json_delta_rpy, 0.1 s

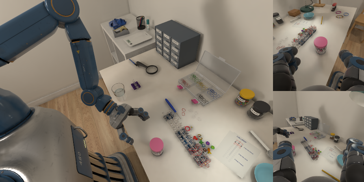R 478 -357 253, 61 79 -7, 79 -61 4, 115, tips 0 -72 116, 15 70 117, -15 70 117. L 403 -21 125, 48 -73 -49, -84 -54 -1, 89, tips 0 57 116, 15 -55 117, -15 -55 117. Camera 367 -271 622, 18 64 -75, 89 -43 -15

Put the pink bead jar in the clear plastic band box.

{"left": {"position": {"x": 2.2, "y": -5.1, "z": -8.3}, "grip": 0.74, "index": {"index_x": 0.0, "index_y": 2.3, "index_z": 0.0}, "middle": {"middle_x": 0.0, "middle_y": 2.3, "middle_z": 0.0}}}
